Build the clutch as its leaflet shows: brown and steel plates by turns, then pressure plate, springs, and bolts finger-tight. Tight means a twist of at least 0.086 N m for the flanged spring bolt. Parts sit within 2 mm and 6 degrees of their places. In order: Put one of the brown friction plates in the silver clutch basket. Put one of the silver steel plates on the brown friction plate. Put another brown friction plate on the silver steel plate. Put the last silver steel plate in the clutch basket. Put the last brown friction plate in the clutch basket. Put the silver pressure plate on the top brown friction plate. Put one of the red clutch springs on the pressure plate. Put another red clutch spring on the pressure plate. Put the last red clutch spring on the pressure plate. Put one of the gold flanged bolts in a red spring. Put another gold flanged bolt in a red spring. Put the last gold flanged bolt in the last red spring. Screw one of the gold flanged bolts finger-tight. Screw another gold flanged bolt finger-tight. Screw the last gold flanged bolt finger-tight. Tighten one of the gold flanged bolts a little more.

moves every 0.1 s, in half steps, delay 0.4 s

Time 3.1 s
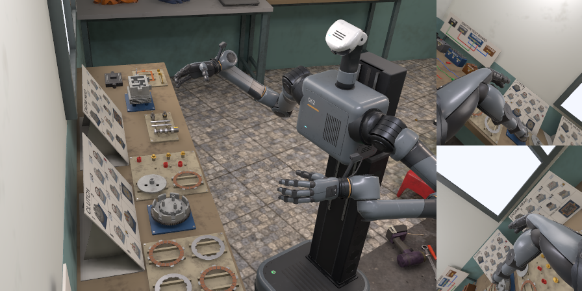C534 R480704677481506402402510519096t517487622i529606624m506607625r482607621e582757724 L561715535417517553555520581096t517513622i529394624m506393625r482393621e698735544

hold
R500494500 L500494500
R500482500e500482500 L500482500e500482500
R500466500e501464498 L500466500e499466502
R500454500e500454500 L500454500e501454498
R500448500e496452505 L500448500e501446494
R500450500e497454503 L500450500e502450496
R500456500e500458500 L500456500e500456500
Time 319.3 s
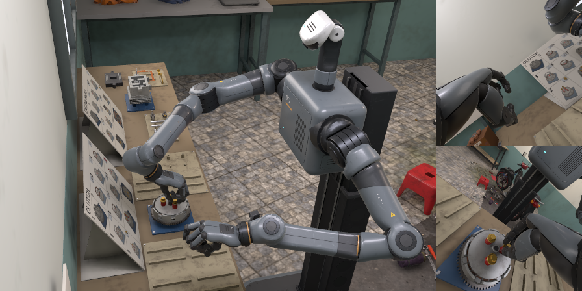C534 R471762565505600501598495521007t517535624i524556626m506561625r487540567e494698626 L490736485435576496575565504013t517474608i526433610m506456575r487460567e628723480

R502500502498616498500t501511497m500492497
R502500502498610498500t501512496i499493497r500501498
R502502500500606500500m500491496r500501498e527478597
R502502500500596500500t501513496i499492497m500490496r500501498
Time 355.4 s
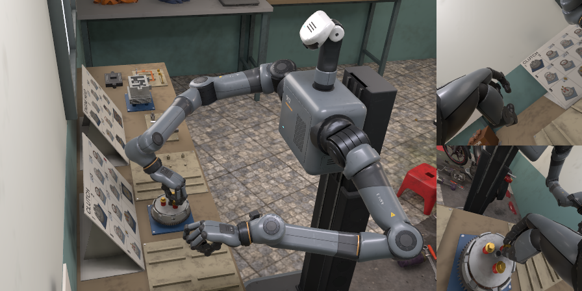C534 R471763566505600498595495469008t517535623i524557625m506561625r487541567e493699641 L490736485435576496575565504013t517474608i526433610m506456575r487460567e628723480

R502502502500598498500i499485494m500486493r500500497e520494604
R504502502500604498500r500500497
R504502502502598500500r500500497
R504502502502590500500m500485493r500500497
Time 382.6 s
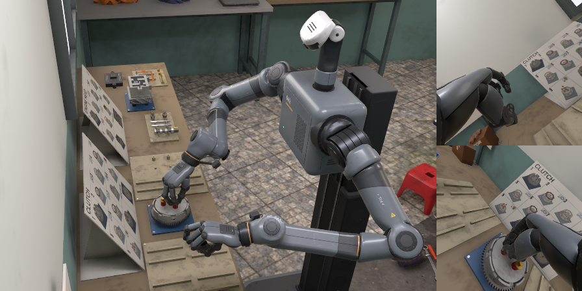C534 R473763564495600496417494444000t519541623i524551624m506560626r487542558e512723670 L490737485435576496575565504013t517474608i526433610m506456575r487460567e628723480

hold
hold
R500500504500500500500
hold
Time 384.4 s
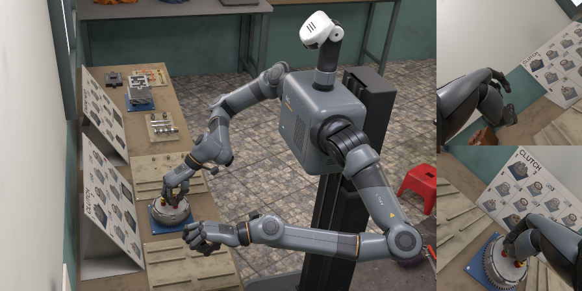C534 R472762562494600496407493464000t518543621i524553624m506556625r486542557e513728663 L490737485435576496576565504013t517474608i526433610m506456575r487460567e627723480

R501506514502504498500t499497499i500504502m500499500
R502506516504504498500t498495499i500505502m500501500
Rt498494500i500505501m500501500
R501508510502502498500m500500499
Ri500503500m500500499 L498500504
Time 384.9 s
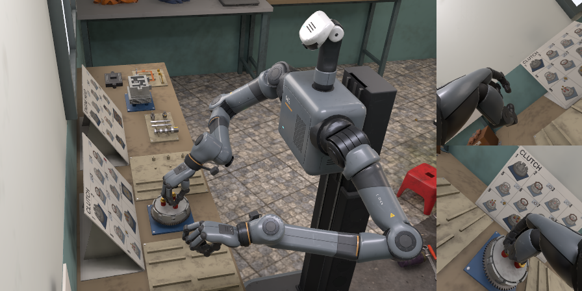C534 R472762562494600496407493465000t518542619i524553623m506556625r486542557e513728663 L490737485435576496576565504013t517474608i526433610m506456575r487460567e628723480

Rt499491503i501509500m500507499r500499503
Rt499488504i501509500m500509499r500498506 L500500498
R500500498r500498506 L502500496
Rt500496502i500502500m500502500r500499505
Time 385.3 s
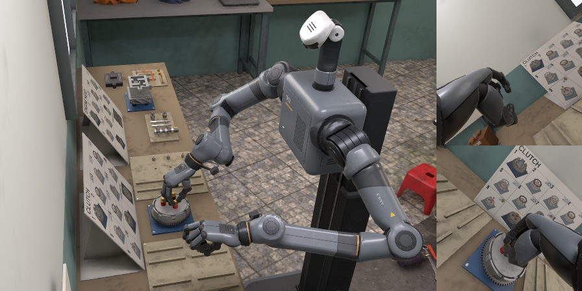C534 R472763564495600498406494466005t517537619i524558625m506560626r486542557e513728663 L490736485435576496575565504013t517474608i526433610m506456575r487460567e628723480

Rt500500501m500499500r500500504
hold
R500496500
R500494500t501501500i500499500m500499500r500500501
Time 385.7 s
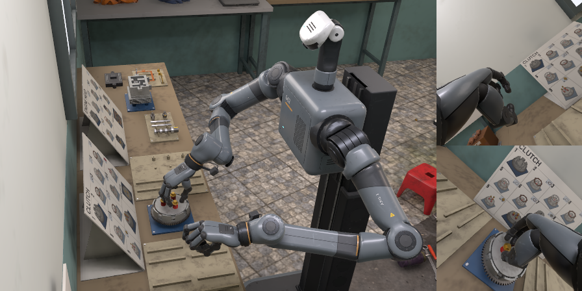C534 R472763565495600498406495467026t516525623i525567625m506568624r487540563e513729663 L490737485435576496576565504013t517474608i526433610m506456575r487460567e627723480

R500492500
R500492500
R500492500t500501500
hold
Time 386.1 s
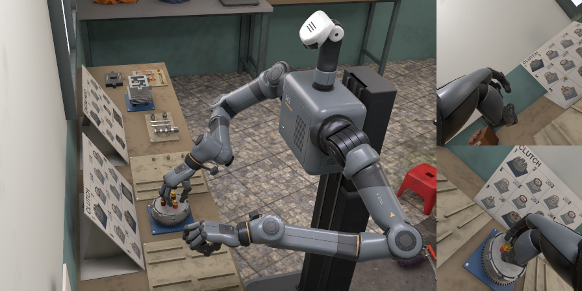C534 R472763564495600498406495466025t516526624i525567625m506567624r487540566e513728663 L490737485435576496576565504013t517474608i526433610m506456575r487460567e628723480

hold
R500500502 L500500502
hold
R500496502500490500500
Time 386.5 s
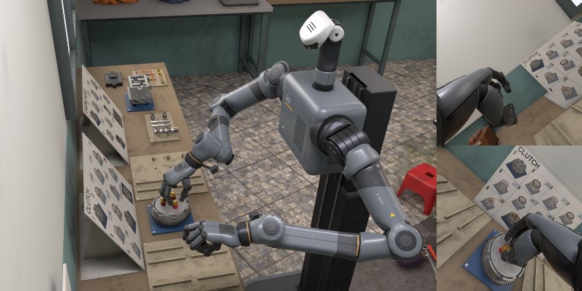C534 R472761564495600498406495466023t517527624i525566625m506566624r487540567e513728663 L490737485435576496576565504013t517474608i526433610m506456575r487460567e628723480

R500488502500470500500
R499484508500456500500
R496490520500452500500
R495496530498452500500e504456561
R492502537498452500500e506450561
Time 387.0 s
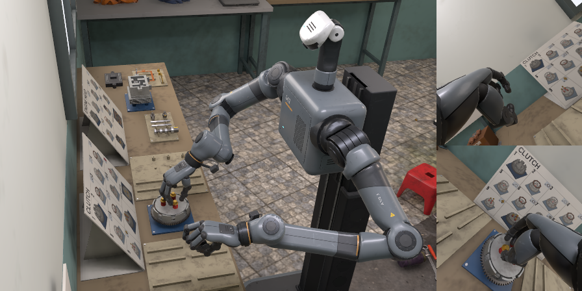C534 R472761565495600498407495464023t517527624i525566625m506566624r487540567e513728664 L490737485435576496575565504013t517474608i526433610m506456575r487460567e628723480

R492502537500452500500e505448553
R493504531500452500500e502448540
R494506524498452500500
R497508514498452500500
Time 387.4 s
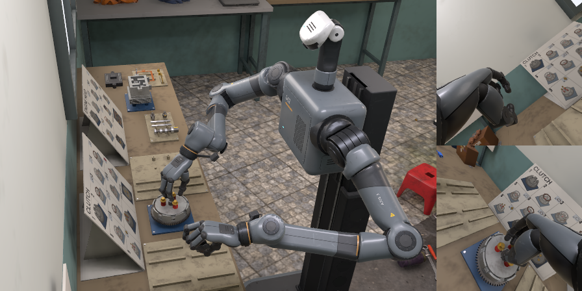C534 R471759568496600497425495434023t517527624i525566625m506566624r487540567e513720675 L490737485435576496575565504013t517474608i526433610m506456575r487460567e628723480

R497506506500462500500
R498502502500482500500
hold
R502500500500500498500
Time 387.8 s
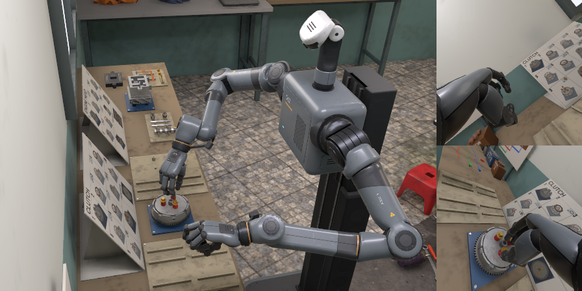C534 R470760575497600496450495413023t517527624i525566625m506566624r487540567e513709684 L490736485435576496575565504013t517474608i526433610m506456575r487460567e628723480

hold
hold
R498506502i500499500
R498512502
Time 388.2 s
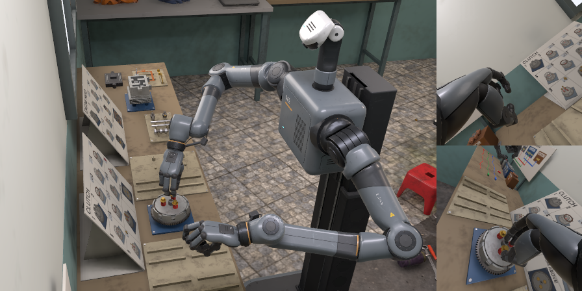C534 R469761576498600495471494405023t517527624i525566625m506566624r487540567e511705684 L490737485435576496576565504013t517474608i526433610m506456575r487460567e628723480

R500512500t500504499i500497499m500498499r500500499
R500510500t500502500i500497500m500498500r500500501
Rt500504500i500495500m500496500r500500501
R500502500t500503500
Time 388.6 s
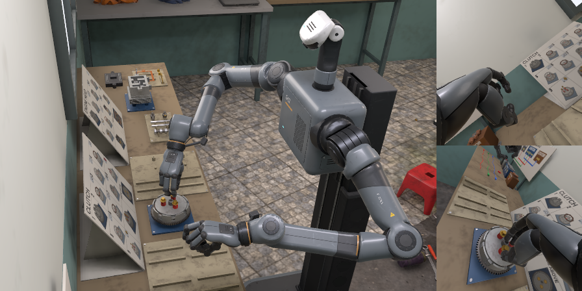C534 R470761576499600495471495405023t517527624i525566625m506566624r487540567e511705684 L490737485435576496575565504013t517474608i526433610m506456575r487460567e628723480

Rt500504500i499495500m500496500
Rt500504500i500495500m500496500r500500499
Rt500504500i499495500m500496500
Rt500501500i500498500m500499500
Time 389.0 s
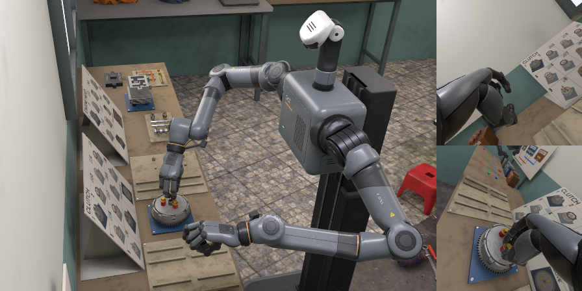C534 R469763576499600495471495405017t517530623i525563625m506564624r487540567e512706684 L490737485435576496576565504013t517474608i526433610m506456575r487460567e628723480

Rt501506498i500497499m500498499r500500499
R500502502500504500500r500500498
R500502500500524500500t500507498i500496498m500496498r500500498
R500502500502546500500t500505499r500500498
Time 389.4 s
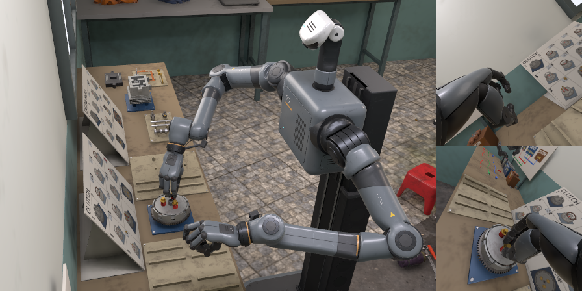C534 R469763576499600495471495405009t517534624i524557625m506560625r487540567e511706684 L490737485435576496575565504013t517474608i526433610m506456575r487460567e628723480

R500502500502556500500t500506499i500496499m500495499
R500502498500558500500t501507498m500494498r500500498
R500502500500558500500i500495499m500493498
R500502500500558500500t501509497m500493497r500501498
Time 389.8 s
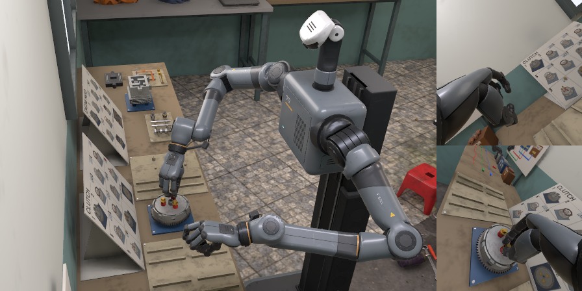C534 R469763576498600495459495409006t517536623i524556624m506560624r487540565e512708684 L490737485435576496575565504013t517474608i526433610m506456575r487460567e628723480

R498504500500558500500
R498504500500552500500t502511497i500494498m500492496e499536464
R500502502500532500500t502512496m500491496r500500499
R500502502502512498500t502513496i500494498
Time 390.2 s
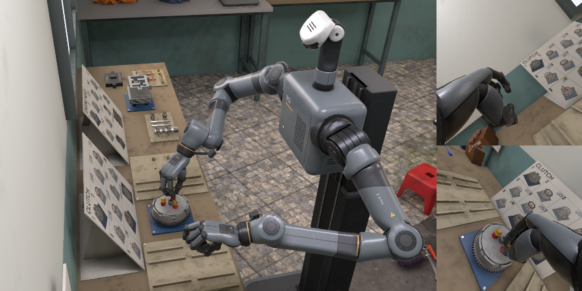C534 R470763575496600496428495431005t516537623i524555625m506560625r487540563e516718681 L490737485435576496575565504013t517474608i526433610m506456575r487460567e628723480

Rt503514495i499493497m500490495r500500499
R500502502500500500500
Rt503516494i499492497m500489495r500500499
hold
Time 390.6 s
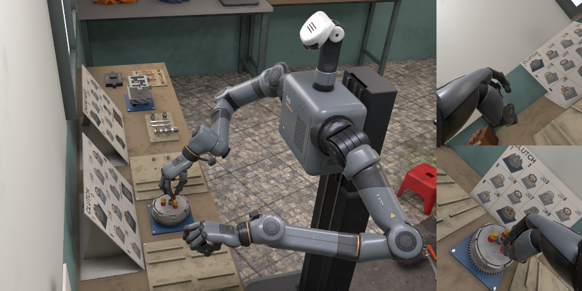C534 R469763575494600497408494460004t516537623i524555625m506559625r487541561e517726675 L490737485435576496575565504013t517474608i526433610m506456575r487460567e628723480

Rt502513496i499493498m500491496
Rt501504499i500498499m500497499
Rt500499500i500501500m500501500r500500501
Rt500499500i500502500
Rt500498500i500502500m500502500
Rt500497500i500503500m500503500
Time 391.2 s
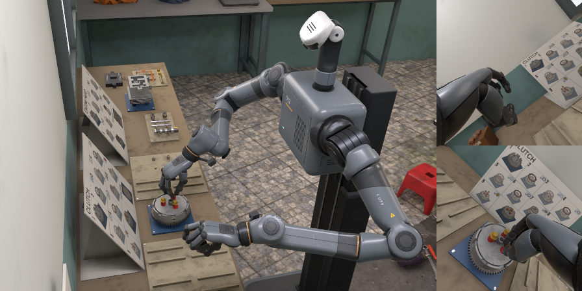C534 R470763575495600498408494461005t516536623i524555625m506560625r487541560e517726674 L490737485435576496575565504013t517474608i526433610m506456575r487460567e628723480

Rt500494500i501508500m500506500r500500501
Rt500491500i501512500r500499503
Ri501511500m500503500r500499504
Rt501497501i500504500r500499504
R500498498i500499500
Rr500500502
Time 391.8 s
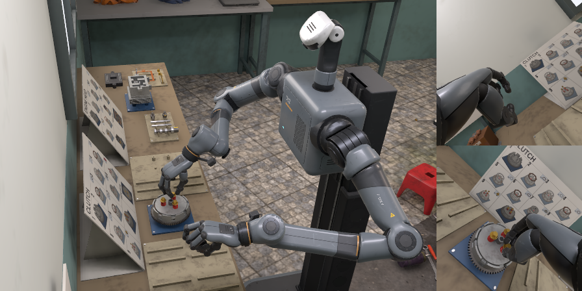C534 R469763575495600498408494461010t516534623i524558625m506563625r487541561e517726674 L490737485435576496575565504013t517474608i526433610m506456575r487460567e628723480

R500498500t500501500
R500496500
R500492500
R500490500
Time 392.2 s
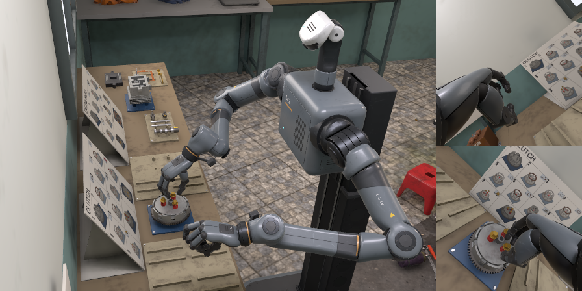C534 R469763575495600498408494461025t517526624i525568625m506567625r487540566e517726674 L490737485435576496575565504013t517474608i526433610m506456575r487460567e627723480

R500492500
hold
R500498500
hold
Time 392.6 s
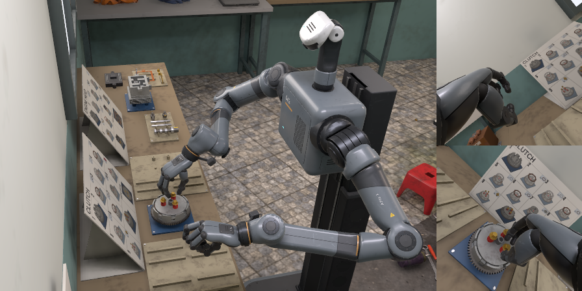C534 R469763575495600498408494461023t517527624i525566625m506567625r487540567e517726674 L490737485435576496576565504013t517474608i526433610m506456575r487460567e628723480

R502500502
R502498502500496500500
R500492500500480500500
R496486498500462500500
R491488493500454500500
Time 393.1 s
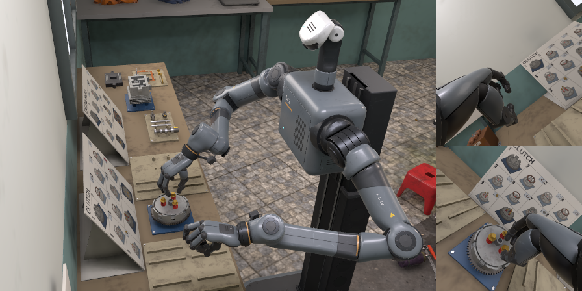C534 R469761575495600498408494461023t517527624i525566625m506567625r487540567e516726674 L490737485435576496576565504013t517474608i526433610m506456575r487460567e628723480

R483492486500452500500
R478498480500452500500
R474502477498454500500
R476504480498454500500
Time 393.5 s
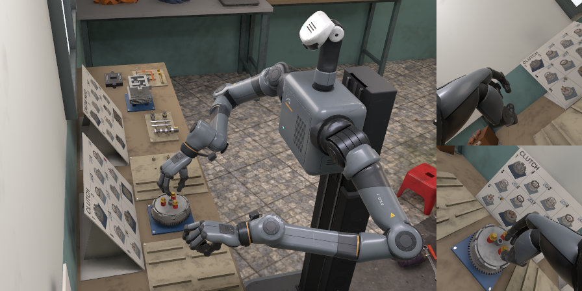C534 R469760575495600498413495452023t517527624i525566625m506567625r487540567e516722677 L490737485435576496575565504013t517474608i526433610m506456575r487460567e628723480

R479506484500452500500
R487506491500452500500
R494504495498458500500
R498502500498474500500e490478499
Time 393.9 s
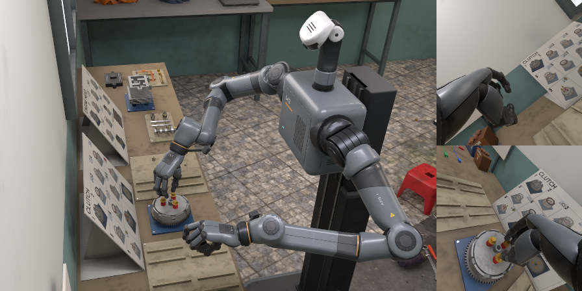C534 R465759571497600496439495421023t517527624i525566625m506567625r487540567e512715678 L490737485435576496575565504013t517474608i526433610m506456575r487460567e628723480

hold
hold
R502500500
hold
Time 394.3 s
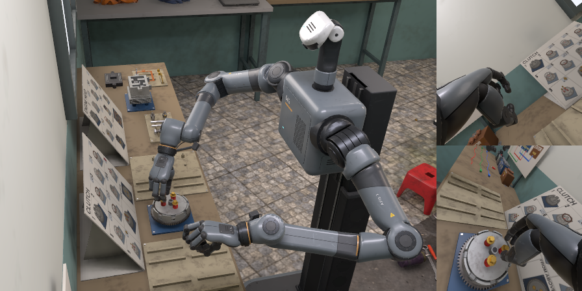C534 R462760569498600496467495406023t517527624i525566625m506567625r487540567e507709675 L490737485435576496576565504013t517474608i526433610m506456575r487460567e628723480

hold
R498506498500506500500t500501500i500499500m500499500
R498512498500512500500i500501500
R498514500500514500500i500499500
R500510502500512500500t500503500i500498500m500497500
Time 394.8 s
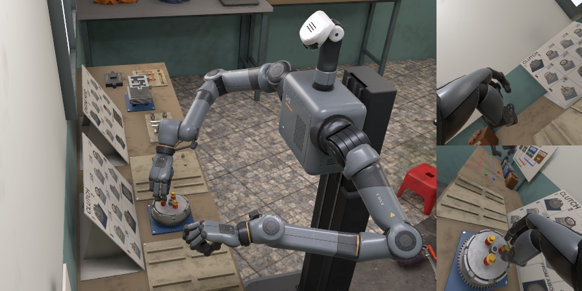C534 R462761569499600495474495404023t517527624i525566625m506567625r487540567e506707675 L490737485435576496575565504013t517474608i526433610m506456575r487460567e628723480

Rt500506500i500495500m500494500
R500502500500502500500
Rt500506500i500495500m500494500
Rt500505500i500495500m500494500
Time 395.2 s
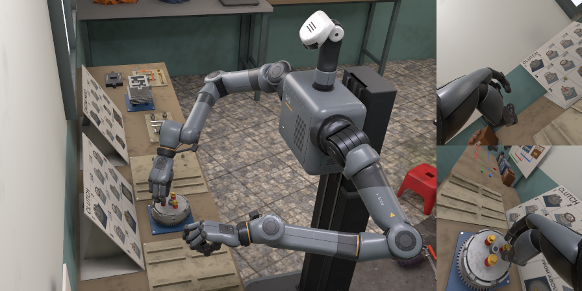C534 R461763568499600495467495406022t517528624i525566625m506566625r487540567e507710675 L490737485435576496576565504013t517474608i526433610m506456575r487460567e628723480

Rt500500499i500495500m500499499
Rt500500499i500495500m500500499
Ri500495500
Rt500506499i500498499m500497499
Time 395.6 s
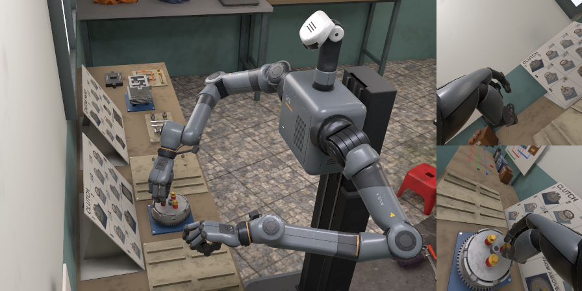C534 R461763568498600495464495407011t517533624i525561625m506560625r487540567e507710675 L490737485435576496576565504013t517474608i526433610m506456575r487460567e628723480

Rt501508498i500498498m500496498r500500498
R500502500500504500500i500498498m500495498
R500502500500524500500i500497499r500500497
R500502500500546500500t500507498
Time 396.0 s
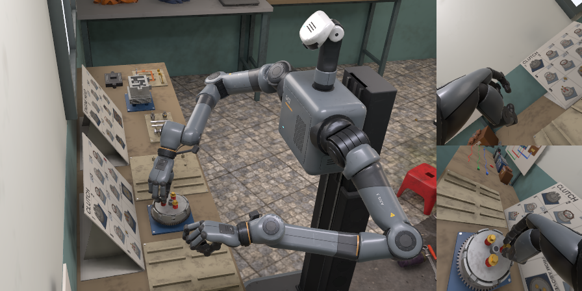C534 R461763568498600495464495407009t517533624i524557625m506559625r487540567e507710675 L490737485435576496576565504013t517474608i526433610m506456575r487460567e628723480

R500502498500556500500t500506498r500501498
R500502498500558500500t501507498m500494498
R500504498502558500500t502508498i500497499
R498504500502558500500t503509498r500500499
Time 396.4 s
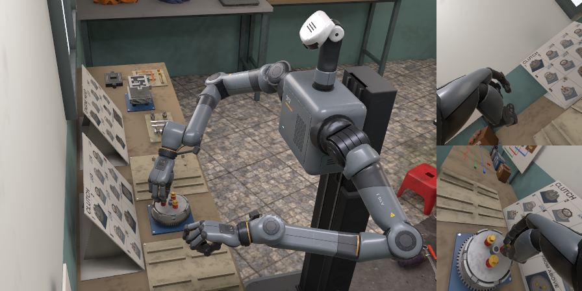C534 R461763568498600495457495410006t517536623i524556624m506559625r487540565e508712675 L490737485435576496575565504013t517474608i526433610m506456575r487460567e628723480

R498504500500558500500t503510497i500496499m500493497
R498504500500554498500t504511497m500492497r500500499e502528460
R498504500500534498500t505512496i500495498
Rt505514496m500491496r500500499
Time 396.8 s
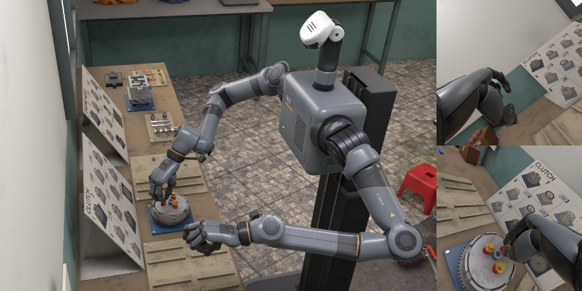C534 R462763568496600497424495436005t515536623i524555624m506559625r487541563e512721671 L490736485435576496575565504013t517474608i526433610m506456575r487460567e628723480

R498504502502504500500
Rt502515495i500494498m500490496r500500499
hold
R500500500500500500500t501516494i499493497m500489495r500501499
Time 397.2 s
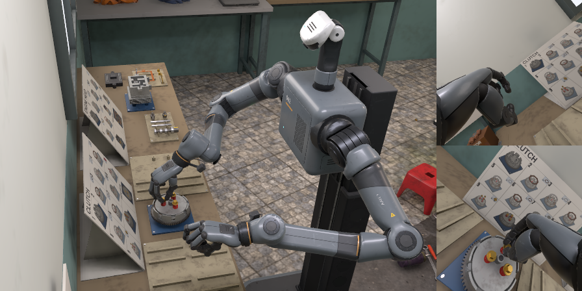C534 R462763568495600498406495465005t515535623i524555624m506559625r487541562e513727664 L490736485435576496575565504013t517474608i526433610m506456575r487460567e628723480

Rt501517494m500488495r500501499
Rt501518493i499492497
hold
Rt501517494i499493497m500489495r500500499
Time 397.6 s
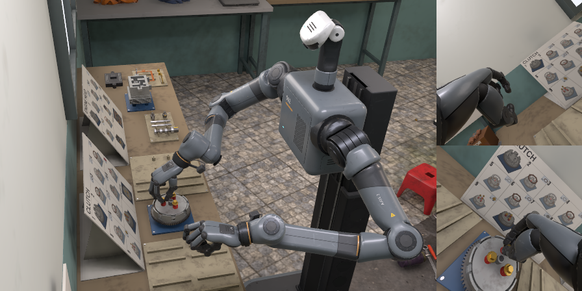C534 R462763567495600499406494468004t518537623i524554624m506559625r487541561e512728664 L490737485435576496575565504013t517474608i526433610m506456575r487460567e628723480

R498502502t500507498i500497499m500495498
Rt500499500i500501500m500501500r500500501
R498502504t500499500r500500501
Rt500498500i500502500m500502500
Rt500498500i500503500m500503500
Rt500495500i501505500m500505500
Rt499492500i501510500m500506500r500499503
Rt498491500m500504500r500499505
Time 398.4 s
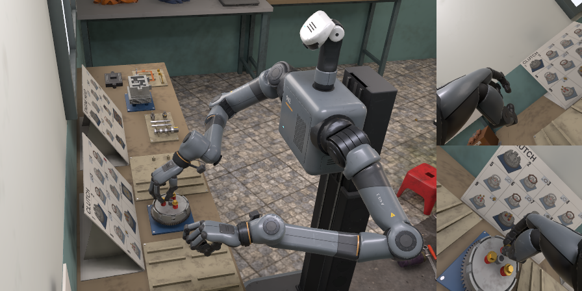C534 R462763567494600499406494468006t518535623i524555624m506560625r487542560e512728664 L490736485435576496575565504013t517474608i526433610m506456575r487460567e628723480

Rt498495500i500505500r500499505
hold
Rt498496501r500499502
R502498500
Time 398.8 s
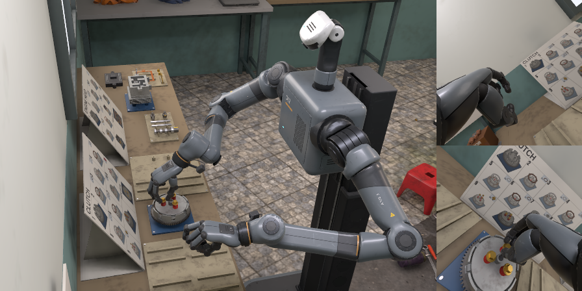C534 R461763568495600499405495468016t518531623i525561624m506564625r487542561e512728664 L490737485435576496575565504013t517474608i526433610m506456575r487460567e628723480

R502496500r500500501
R500494500
R500492500t500501500
R500490500
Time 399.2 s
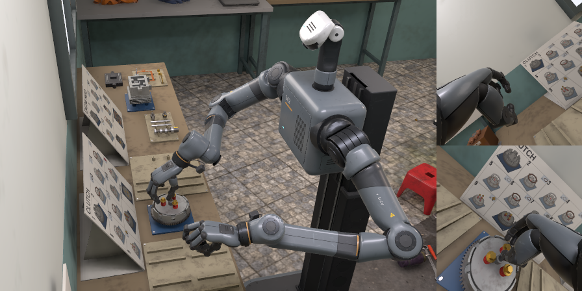C534 R461763568495600499406494468022t517528623i525566624m506566625r487540566e512728664 L490737485435576496576565504013t517474608i526433610m506456575r487460567e628723480

Rt501502500
hold
hold
R500496500500484500500
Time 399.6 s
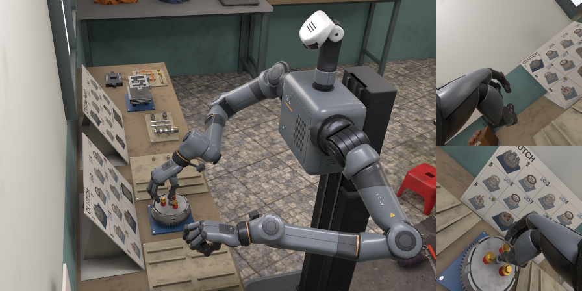C534 R461762568495600499406495468025t516525624i525566624m506566625r487540567e512727664 L490737485435576496576565504013t517474608i526433610m506456575r487460567e628723480

R502494500500466500500
R502496504498450500500
R502498504498438500500
R502498504500432500500
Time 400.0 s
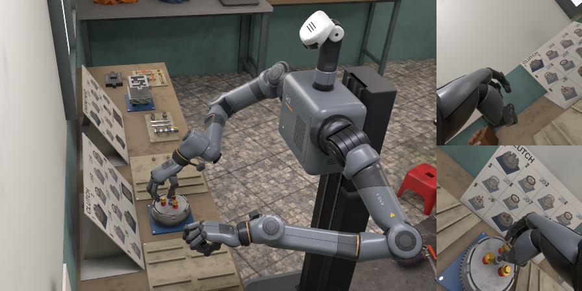C534 R461761568495600499406495466023t517527624i525566624m506566625r487540567e512727664 L490737485435576496576565504013t517474608i526433610m506456575r487460567e628723480

R502498502500432500500
R502500502498434500500
R500500502498442500500
R498498502498464500500
